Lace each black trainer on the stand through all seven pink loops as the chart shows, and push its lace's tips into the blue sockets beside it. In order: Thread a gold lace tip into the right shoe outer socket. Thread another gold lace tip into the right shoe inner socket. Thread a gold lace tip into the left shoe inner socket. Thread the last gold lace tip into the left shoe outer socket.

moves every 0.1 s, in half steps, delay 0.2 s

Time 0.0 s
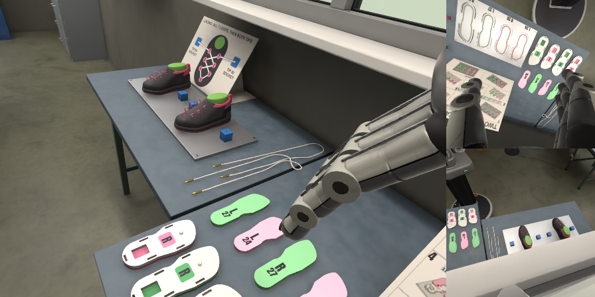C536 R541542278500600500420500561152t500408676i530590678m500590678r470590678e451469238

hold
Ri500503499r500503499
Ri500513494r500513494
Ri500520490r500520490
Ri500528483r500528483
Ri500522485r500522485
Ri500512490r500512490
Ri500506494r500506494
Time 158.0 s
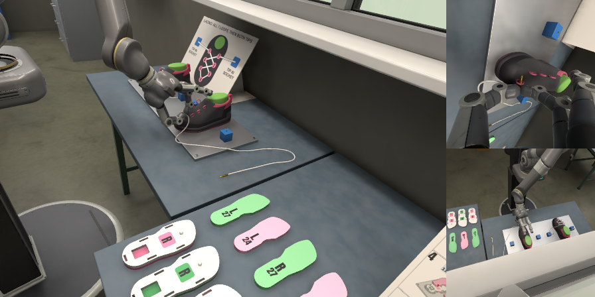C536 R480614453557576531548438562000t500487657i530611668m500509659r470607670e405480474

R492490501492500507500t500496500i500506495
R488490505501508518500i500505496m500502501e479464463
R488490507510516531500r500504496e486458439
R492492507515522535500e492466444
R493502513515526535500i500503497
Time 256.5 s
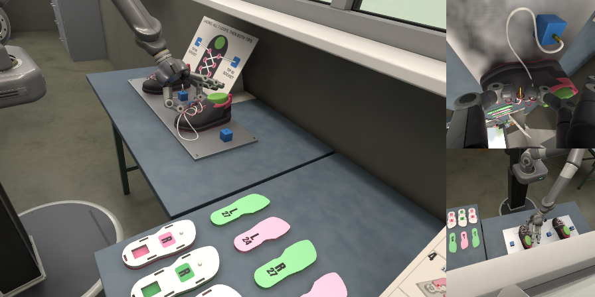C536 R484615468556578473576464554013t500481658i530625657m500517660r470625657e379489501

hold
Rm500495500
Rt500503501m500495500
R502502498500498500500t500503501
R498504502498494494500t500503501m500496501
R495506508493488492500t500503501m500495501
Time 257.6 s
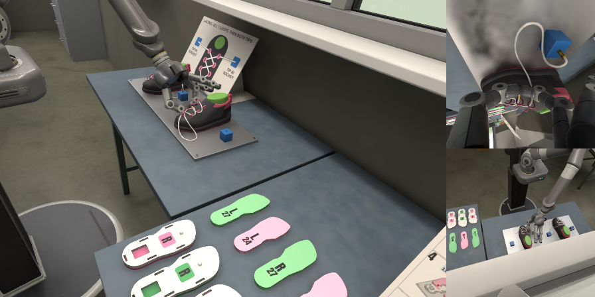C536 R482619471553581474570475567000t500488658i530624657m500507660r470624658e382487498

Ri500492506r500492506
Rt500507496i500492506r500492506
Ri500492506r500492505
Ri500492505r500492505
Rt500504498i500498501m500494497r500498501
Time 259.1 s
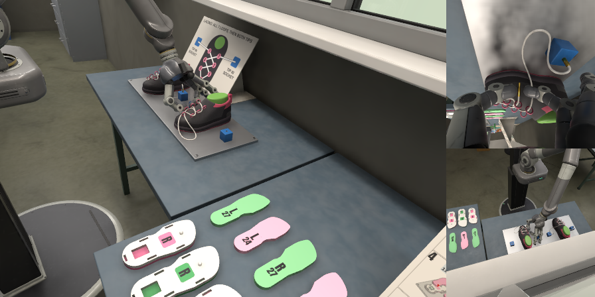C536 R482617471539587469573491567012t500481658i530620661m500516660r470620661e392482488

Rr500501499
Ri500501499
hold
Rr500502498
Rm500501501
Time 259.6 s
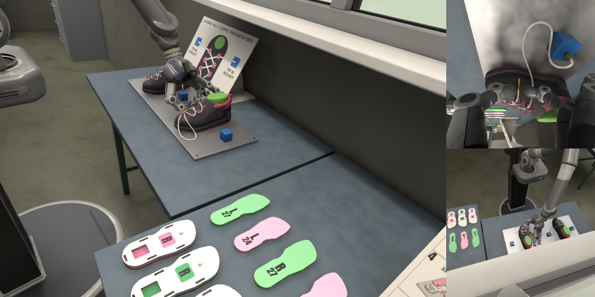C536 R483617470537587468574493567012t500481657i530623659m500516660r470623658e392482488

hold
hold
Rt500499501
hold
hold
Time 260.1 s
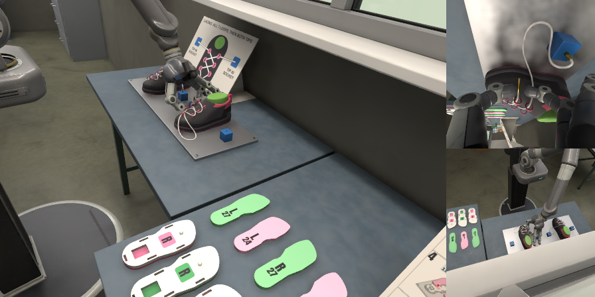C536 R483617470537587468574493567012t500481657i530623659m500517660r470623659e392482488

hold
hold
Rm500502501
hold
hold
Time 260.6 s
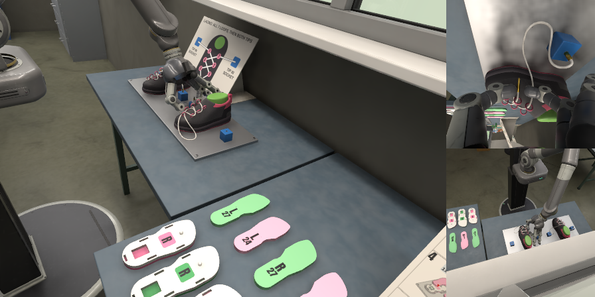C536 R483617470537587468574493567012t500481658i530623659m500517660r470623659e392482488

hold
hold
Rt500499501
hold
hold
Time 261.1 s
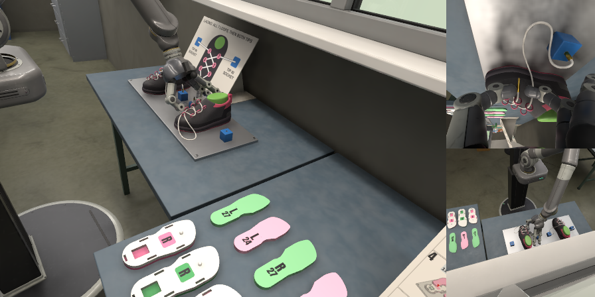C536 R483617470537587468574493567013t500481658i530623659m500517660r470623659e392482488

Rm500502502
hold
Rt500501501m500500501r500502498
R504500496t500505500m500495500
R506498494
Rm500495500
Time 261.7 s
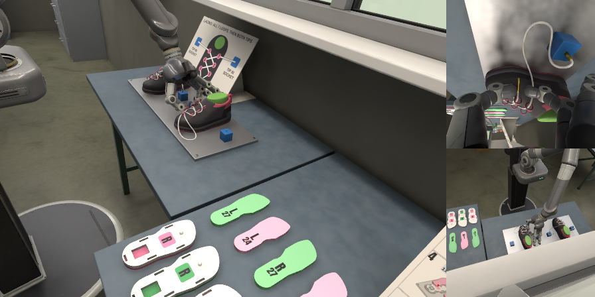C536 R483617470537587468574493567012t500481658i530623659m500517660r470623659e392482488

R504500496t500503500m500496500
Rt500498500m500496501
Rm500496501
Rt500499500m500500501
Rt500504499i500499500m500497498r500500499
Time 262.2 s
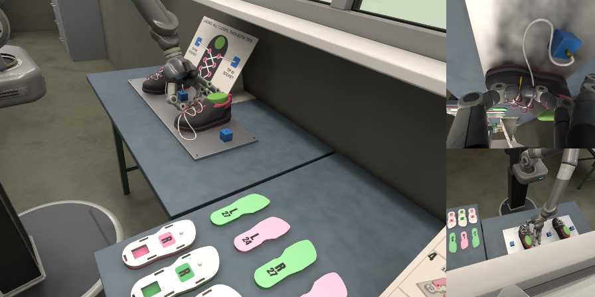C536 R483616469537587468574493567000t500485657i530623659m500509659r470622659e393482487

R498500498t500507498i500496504m500493496r500496503
R496498502t500507497i500492506m500491495r500493506
R491496509504500498500t500507497i500492506r500492506
R483498513508498497500i500492506m500490494r500493505
R475500520516494493500t500507496i500492505r500494504
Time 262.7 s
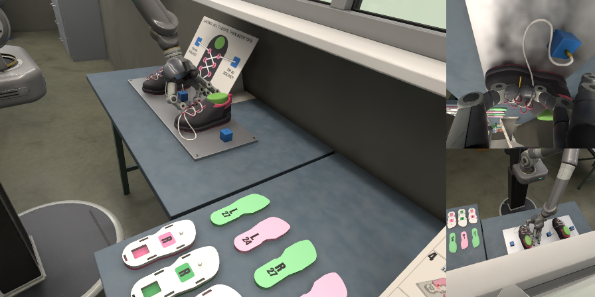C536 R483616470538587469573493567000t500486658i530616664m500508659r470617664e391481487

R468506526523492488500t500506497i500492505m500492496r500493505
R464506529529492486500t500505497i500493504m500493496r500492505
R466506527531492486500t500504498i500492504m500494497r500494503
R475502518535506487500r500499500
R484494507543528491500t500505497i500494503m500493496r500498501
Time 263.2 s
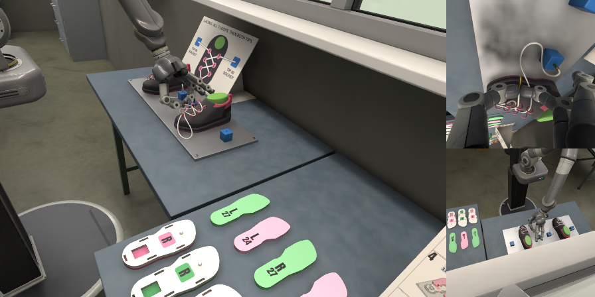C536 R475617477547587489568472568000t500487658i530605672m500508659r470605672e385475484

R496484494548550497500t500506497i500494503m500492496r500495502
R507476485552566502500t500506496m500491495
R511474483555574506500t500507496m500490494r500496502
R511472481555576508500m500489494r500495502
R509472481555576508500
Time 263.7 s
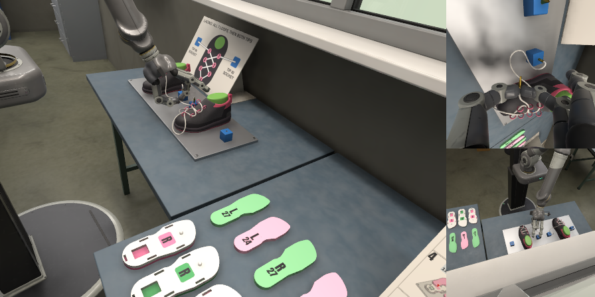C536 R474613477552585505584448516000t500487658i530596676m500508659r470599674e389467468

R509472481555576508500
R509476483551572510500
R509478485547566513500
R509482487545562515500
R511488487541558519500
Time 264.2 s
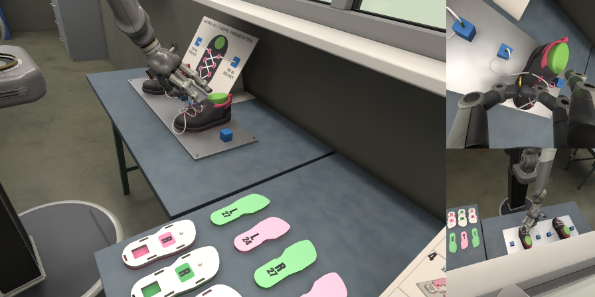C536 R476606472550586511568469433000t500487658i530595676m500508659r470595676e392462449

R513492487540558523500
R513494489542562529500
R515496489545566535500
R517498489543570539500
R517498489539572541500
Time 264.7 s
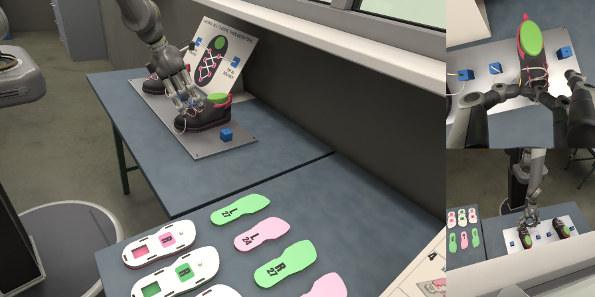C536 R479603468539590519515514402000t500487658i530595676m500508659r470595676e397462436

R519498491535572542500
R525500488533572542500
R531506488527564534500
R535512489518550525500
R526512494511530515500
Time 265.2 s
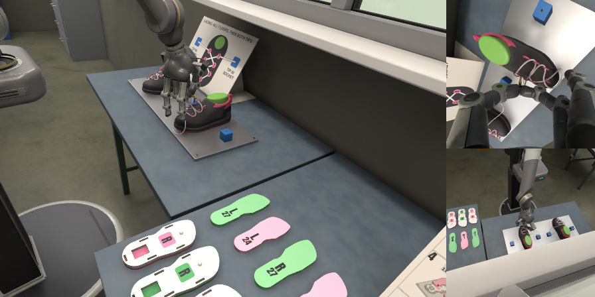C536 R485603465521593531440537429000t500487658i530595676m500508659r470595676e405466439

R512510497504512506500
R504506498
R500502500500500500500t500506496i500499500m500492496
R500500500t500504498m500496498
Ri500501499r500501500
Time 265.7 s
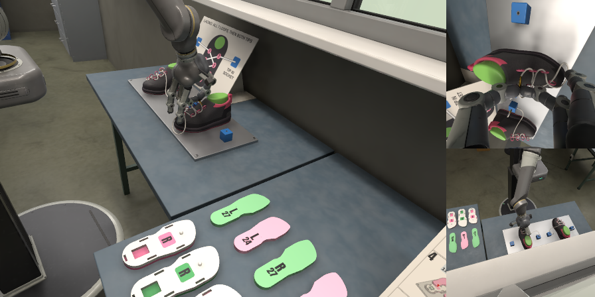C536 R489605464518592534424535445000t500487658i530595676m500508659r470595676e409469439

Ri500502499r500502499
R504500496504504502500i500503499
R507502491508510503500
R513508487506508502500
R513510485e515510485
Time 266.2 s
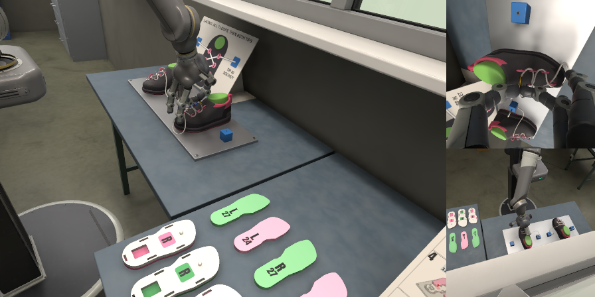C536 R490605464518592535422535448000t500487658i530597675m500508660r470596675e410470438

R511508487
R509506487
R506504494
R502502498500502500500
hold
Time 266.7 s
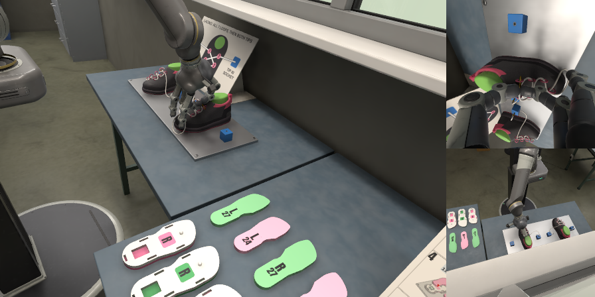C536 R493608460518591537421536451000t500487658i530597675m500508660r470596675e413472436

R500500500500500500500
Rt500503498r500501500
R500498500t500501499m500498499
Rt500499500m500501500r500499500
R500498500t500498500m500502500r500499500
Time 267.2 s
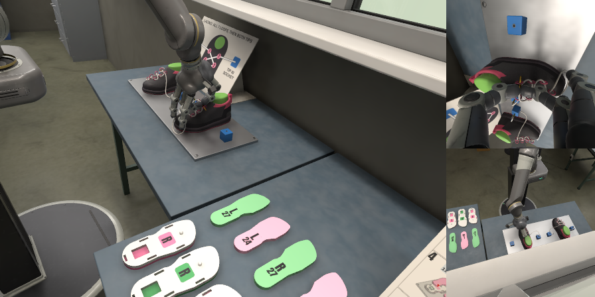C536 R493608460518591537420535451000t500487658i530597675m500509660r470597675e413472436

R502498498t500496500i500503498m500505500r500503498
R504494494504498506500t500494500i500515491m500508500r500514492
R505492490511494513500i500519489r500517490
R509496485524486520500t500497500i500519487r500520487
R515502483534478528500i500513490r500515490
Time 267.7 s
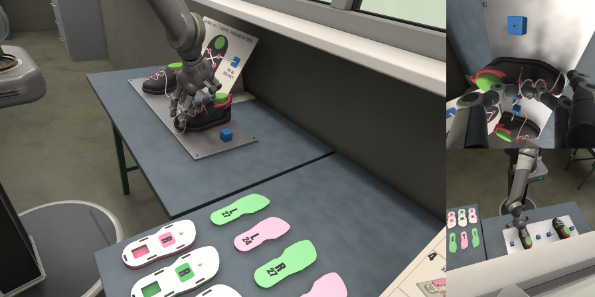C536 R493607459515591539420534451008t500483658i530605671m500514660r470604671e415473435

R517514483540478529500i500506495r500511492
R515528487544482527500i500507494r500506495
R510532495542486521500
R504528504531492516500i500504496
R501520508519496509500i500503497r500501499
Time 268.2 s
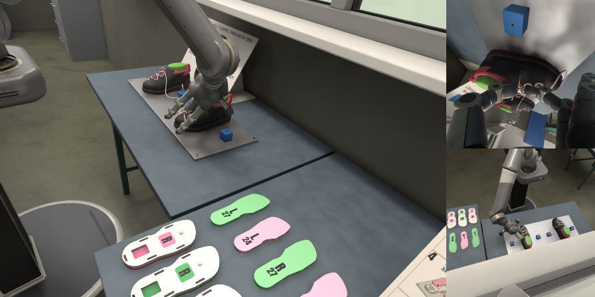C536 R496610456485573566421532448013t500481658i530621660m500517660r470623658e435496418

R497510510i500503497
Ri500505496
R498500502
Ri500503497
hold
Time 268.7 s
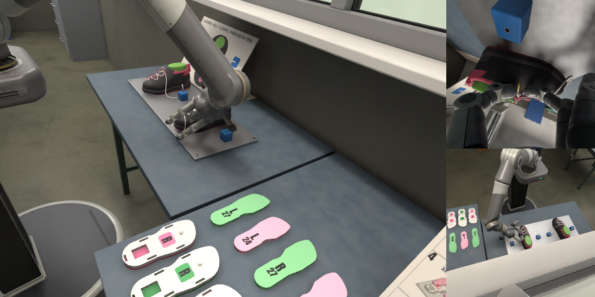C536 R496613458479564574421533449013t500481658i530623658m500517660r470624657e438502416

hold
R500502504t500505500m500496501
hold
R498504504m500495500
R498502504t500504500m500495500
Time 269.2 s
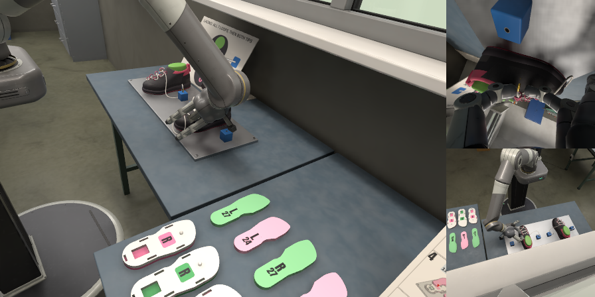C536 R496613458480564574421533449010t500483658i530625657m500516660r470624657e438502416

R498502504m500495500
R500502504t500503500m500495500
R502502500500500502500t500503500m500495500
R504504496498502506500t500499500m500499500
R507510489499502518500t500503498i500497502m500495497r500498502
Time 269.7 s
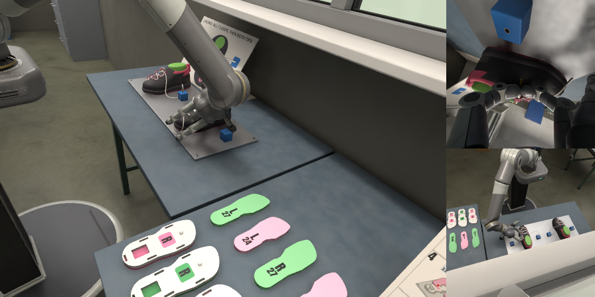C536 R496613458479564574420533449000t500487658i530625657m500509660r470624657e439503416

R509514485500502530500t500506496i500493506m500491494r500494505
R511522485501500538500t500508496i500493506m500488493r500493506
R509526489503500540500i500492506r500492506
R506524496502500532500i500492506r500492506
R502516498504498522500i500492506r500492506
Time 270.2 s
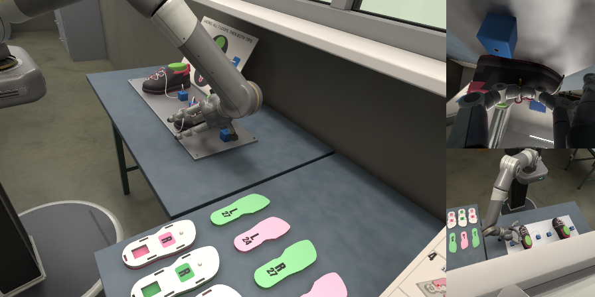C536 R498617455465557574414512450000t500487658i530619662m500509660r470619662e446520415

R500508500i500492505r500492505
R500504500500500502500i500492505r500492505
Rt500507495i500492505r500492505
Ri500492505r500492505
Rt500505497i500495503m500491495r500495503
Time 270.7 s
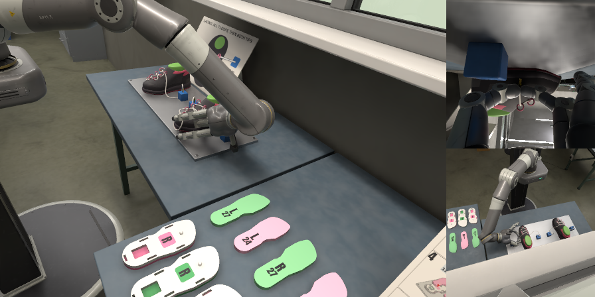C536 R499620455457551574414501450000t500487658i530607670m500509660r470607670e448528415

R502500498t500502499i500501499m500497498r500501499
Rt500499500i500505497m500501500r500505497
R502500498t500498500m500502500
R502498498t500496500m500504500
R500496498492502495500t500494500i500510493m500508500r500510494
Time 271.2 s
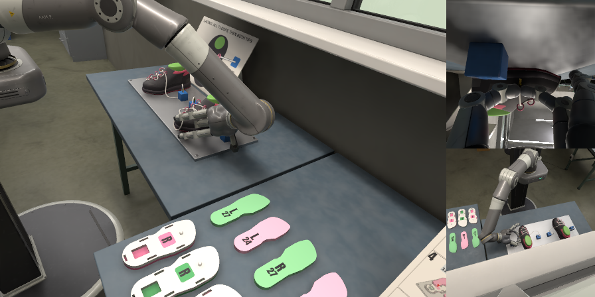C536 R499620455457551574414501450000t500487658i530604672m500509660r470605671e448529415

R500494500481502489500i500514490r500514491
R498492506477500488500i500514490r500514490
R497496508479500487500i500510493r500509492e484442527
R496498506485500491500i500506495r500506495
R496498504i500503497
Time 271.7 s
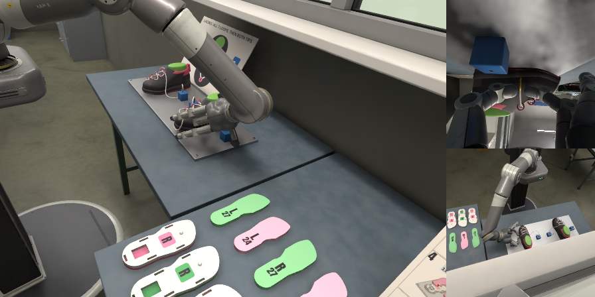C536 R499619455462563567413501450012t500481658i530619661m500517661r470620661e445516420

R498500504i500501499
Ri500505496
Ri500505496
hold
Rt500503500m500495499r500500499
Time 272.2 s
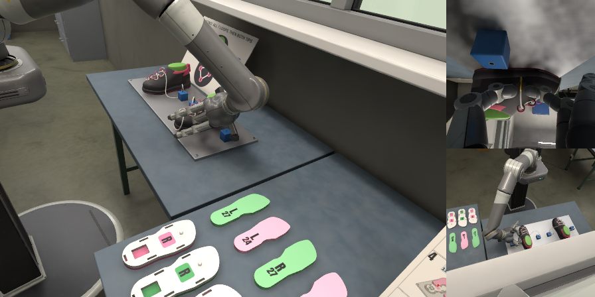C536 R499619455464567565413501450013t500481658i530623659m500517661r470624657e445514421

R498502502t500504500m500494499
R498504502t500504500
R498504500t500503500m500495500
Rt500503501m500496501
R498502502t500503501m500495501
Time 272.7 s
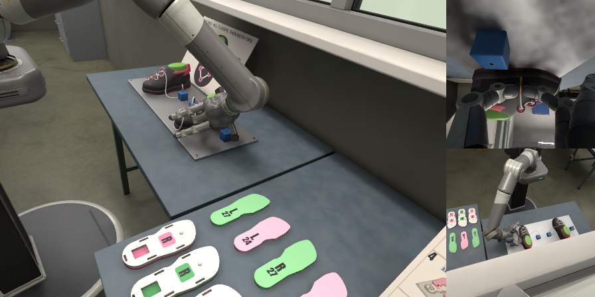C536 R499619455464567565413501450004t500485657i530623658m500512660r470620661e445514421

R498502502t500503501m500496500
R498502502t500499500m500499499
R498502502t500502498i500500499m500494496r500504496
R500498500t500505496i500496503m500490493r500501500
R504494496498500498500t500507496i500493506m500486492r500496503
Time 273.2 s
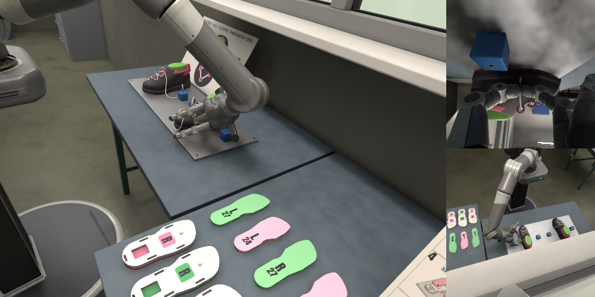C536 R499620455464567565413501450000t500487658i530623658m500509661r470619662e445515421

R505490492490500495500t500506497i500493506m500488493r500494505
R505488490479500491500t500504498i500494504m500492495r500492506
R503490490465500484500i500494504m500493496r500492506
R503492488452500479500i500495503r500493505
R501490488446500476500i500494504m500491495
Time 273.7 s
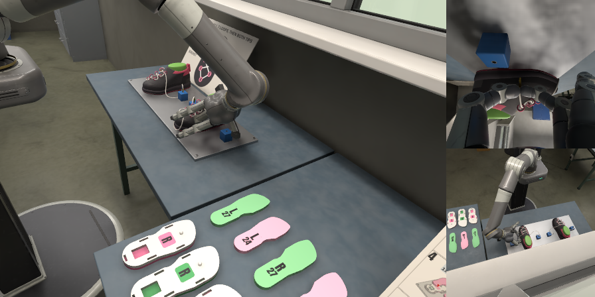C536 R500618453468576556413500450000t500487657i530611668m500508661r470612667e441506428

R501492490442500472500t500505497i500494504m500490494r500499501
R501494490440500472500t500506496i500495503m500489493
R503494490442500474500t500507496m500487492
R507494483448498476500
R508494477452498479500t500508495i500498501m500486491
